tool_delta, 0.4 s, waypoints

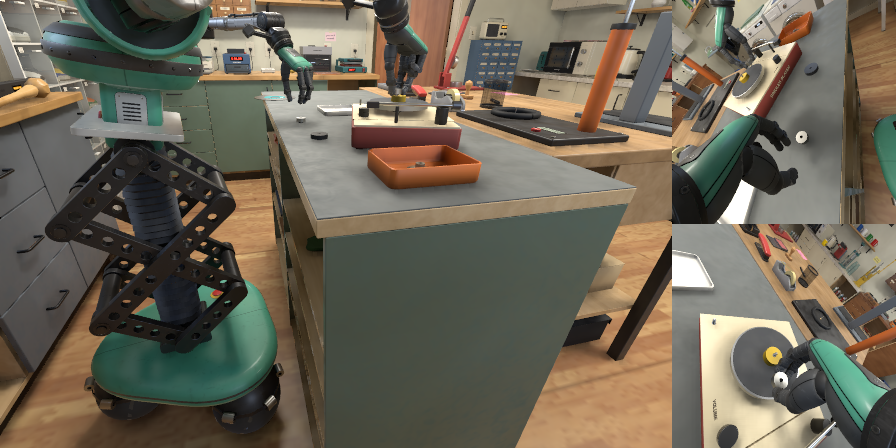R 144 84 842, -2 100 0, 70 1 71, 17, tips 15 30 124, 25 63 126, 6 61 125, -10 42 56, -22 42 51. L -117 134 1049, -1 100 0, -79 -1 61, 34, tips 15 -22 124, 24 -72 125, 6 -72 125, -10 -40 66, -22 -39 60. Base. Camera 1057, 1 47 88, 100 -1 0

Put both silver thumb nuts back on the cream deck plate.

R410533496499499455485t503525491i497486495m500489496r500499501l500500500 L523467509500500500501t500500500i500499500m500500500r500500500l500500500 B500500500
